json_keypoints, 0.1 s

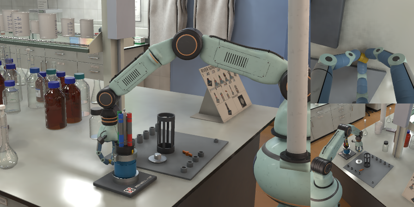R 591 222 825, -1 0 -100, 98 -22 0, 12, tips 0 -12 146, 13 7 146, -13 7 146. Base. Camera -303 1311 1446, 52 -81 -27, -84 -54 1
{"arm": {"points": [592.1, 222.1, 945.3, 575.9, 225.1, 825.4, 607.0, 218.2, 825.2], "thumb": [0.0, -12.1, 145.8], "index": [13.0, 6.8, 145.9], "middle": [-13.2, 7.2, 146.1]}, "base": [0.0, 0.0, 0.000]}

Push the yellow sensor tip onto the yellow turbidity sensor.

{"arm": {"points": [592.2, 222.2, 950.8, 581.6, 223.8, 830.9, 601.2, 219.5, 830.8], "thumb": [0.0, -7.1, 143.7], "index": [5.0, 3.0, 142.0], "middle": [-4.8, 2.7, 142.0]}, "base": [0.0, -0.2, 0.000]}
